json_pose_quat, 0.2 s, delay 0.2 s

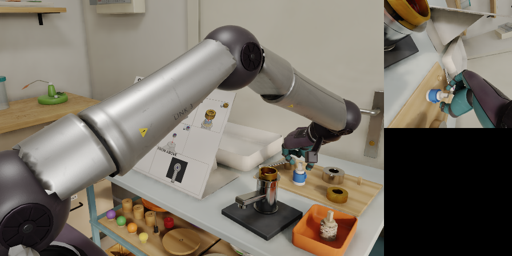R 783 -23 69, 51 2 -86, 2 100 4, 19, tips 15 23 125, 15 71 126, 6 43 74, -10 41 66, -21 39 60. Base. Camera -39 -345 462, 71 62 -32, 66 -75 -1
{"arm": {"position": [0.783, -0.023, 0.069], "rotation": [0.262, 0.014, 0.965, 0.015], "gripper": 0.019, "thumb": [0.015, 0.023, 0.125], "index": [0.015, 0.071, 0.126], "middle": [0.006, 0.043, 0.074], "ring": [-0.010, 0.041, 0.066], "little": [-0.021, 0.039, 0.060]}, "base": [0.000, 0.000, 0.000]}

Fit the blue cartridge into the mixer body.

{"arm": {"position": [0.783, -0.023, 0.068], "gripper": 0.010, "thumb": [0.015, 0.029, 0.125], "index": [0.015, 0.064, 0.126], "middle": [0.006, 0.044, 0.074]}}
